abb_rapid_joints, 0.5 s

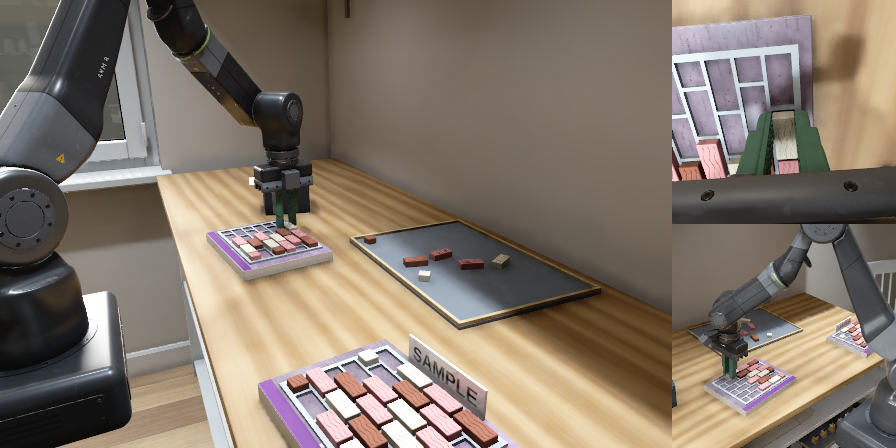R joints -34 44 87 0 49 -60, 510 230 43, 0 0 -100, 100 8 0, 17. Torso joints 394. Base. Camera 191 -702 370, 40 86 -32, 90 -43 -2
MoveAbsJ [-34.5,43.5,87.4,-0.1,48.9,-60.2], vmax, fine, tool0;
g_MoveTo 17.3;
Set_torso [393.8];
Set_base [0.0,0.0,0.0];

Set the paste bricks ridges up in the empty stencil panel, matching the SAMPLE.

MoveAbsJ [-34.5,44.0,87.4,-0.1,48.5,-60.2], vmax, fine, tool0;
g_MoveTo 28.3;
Set_base [0.0,0.1,0.0];
